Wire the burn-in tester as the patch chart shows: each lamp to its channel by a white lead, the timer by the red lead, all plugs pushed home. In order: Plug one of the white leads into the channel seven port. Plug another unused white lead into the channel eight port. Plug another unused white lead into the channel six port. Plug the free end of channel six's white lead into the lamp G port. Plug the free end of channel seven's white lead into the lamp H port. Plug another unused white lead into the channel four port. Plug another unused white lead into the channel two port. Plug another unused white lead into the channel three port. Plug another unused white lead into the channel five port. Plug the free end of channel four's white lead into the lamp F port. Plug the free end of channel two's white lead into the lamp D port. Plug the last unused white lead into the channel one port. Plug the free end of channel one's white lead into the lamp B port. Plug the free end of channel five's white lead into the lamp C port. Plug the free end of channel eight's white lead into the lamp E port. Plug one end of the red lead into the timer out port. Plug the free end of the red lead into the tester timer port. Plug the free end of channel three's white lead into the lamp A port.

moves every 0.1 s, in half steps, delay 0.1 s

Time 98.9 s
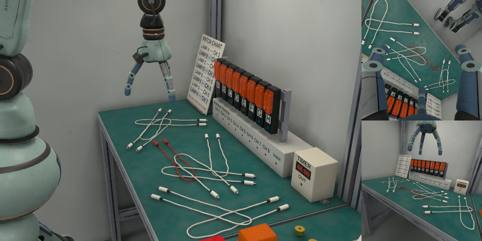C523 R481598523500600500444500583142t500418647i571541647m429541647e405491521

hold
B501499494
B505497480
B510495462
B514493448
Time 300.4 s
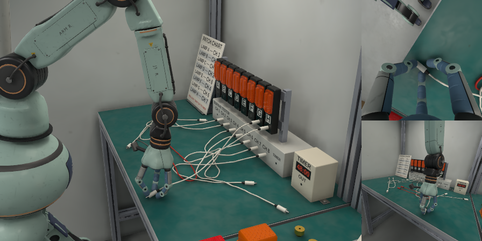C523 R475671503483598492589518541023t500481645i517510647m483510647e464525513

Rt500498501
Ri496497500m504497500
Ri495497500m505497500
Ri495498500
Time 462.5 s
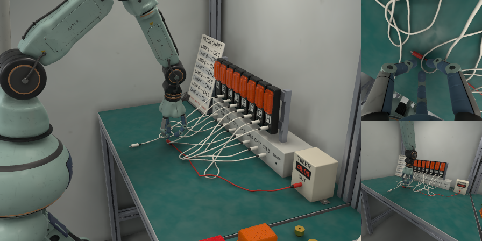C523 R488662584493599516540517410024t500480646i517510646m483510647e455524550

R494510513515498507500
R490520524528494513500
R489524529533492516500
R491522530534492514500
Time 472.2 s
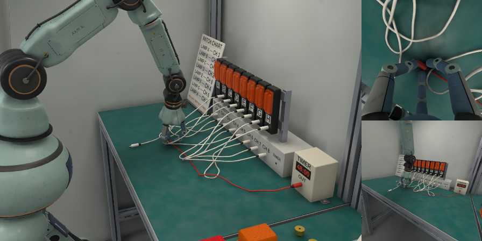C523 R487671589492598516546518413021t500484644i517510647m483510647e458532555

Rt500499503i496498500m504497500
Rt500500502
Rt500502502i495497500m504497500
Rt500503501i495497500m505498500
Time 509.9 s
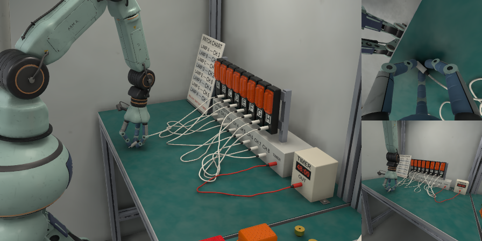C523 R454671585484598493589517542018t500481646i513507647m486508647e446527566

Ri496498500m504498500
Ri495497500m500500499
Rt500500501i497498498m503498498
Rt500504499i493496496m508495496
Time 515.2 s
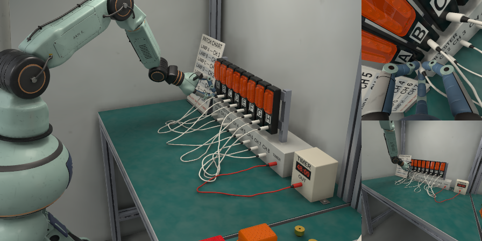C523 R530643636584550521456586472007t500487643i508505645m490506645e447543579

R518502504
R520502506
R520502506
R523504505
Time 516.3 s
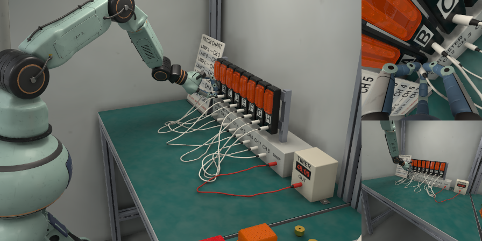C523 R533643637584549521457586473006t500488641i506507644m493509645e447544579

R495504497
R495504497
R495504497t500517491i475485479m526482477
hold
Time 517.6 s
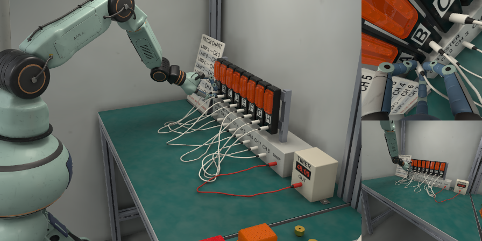C523 R532643637584550521456586473014t500480642i509507644m489509645e447544579

Rt500499502i508504501m494503501
R492498497t500499502i508504501m493503501
R484498495
R476496492t500500501i504502501
R473496490t500499501i503501501
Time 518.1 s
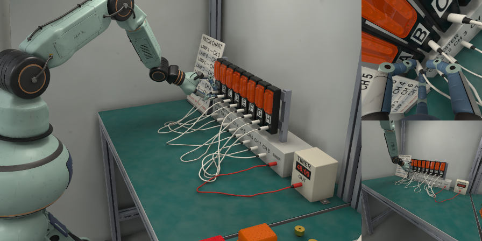C523 R530643636584550521456586472024t500479645i516510645m483512646e446543579

R473496490t500498501m498500500
R478498493t500498501m498500501
R486498496
Rt500499501
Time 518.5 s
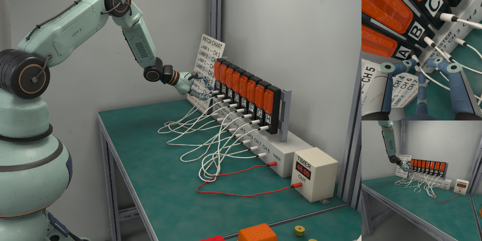C523 R525642634584550521456586473029t500478646i519511646m480512646e444539578

R498500499i501500501
Rm500499500
hold
hold
R481492493499498502500t500495500i504503500m496502500
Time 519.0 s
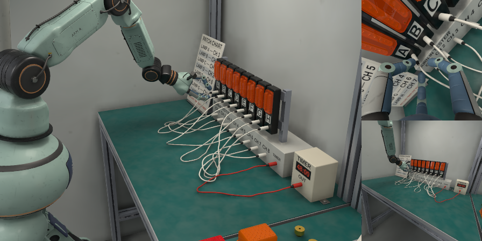C523 R524642634584550521456586473030t500477647i520511647m480511647e444539578

R459480486495498504500
R437458480491500511500
R423440473488502519500
R419424471491504522500
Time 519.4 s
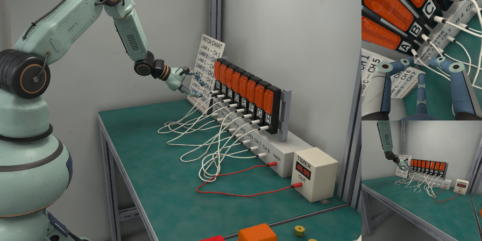C523 R514636630581555519452582468039t500472647i524514647m476513647e440531576

R424420474494504520500
R440428479498502515500
R456440484500500512500
R475460491
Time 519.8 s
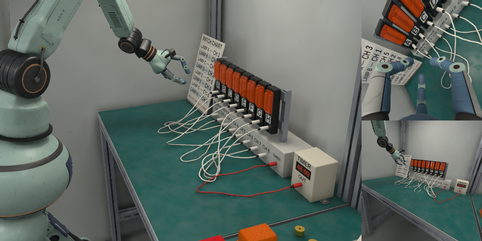C523 R498619625574565517442574467040t500472647i524514647m476514647e427510564

R489478495
R497494498
hold
R500500500
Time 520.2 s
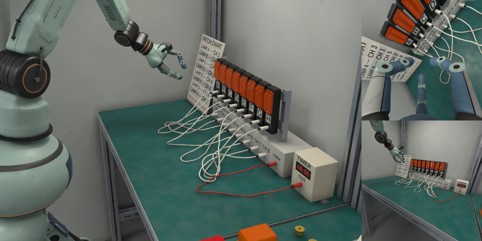C523 R497616624573566517441574467040t500472647i524514647m476514647e425508562

hold
hold
hold
hold
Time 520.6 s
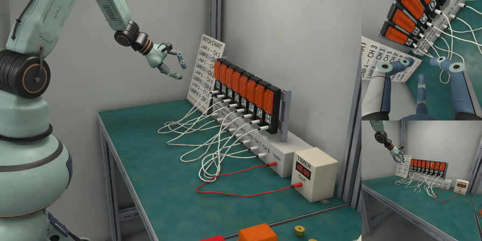C523 R497616624573566517441573467040t500472647i524514647m476514647e425508562

hold
hold
hold
hold
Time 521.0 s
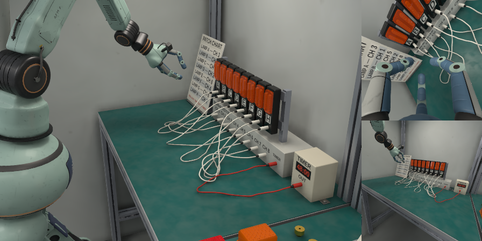C523 R497616624573566517441573467040t500472647i524514647m476514647e425508562

done
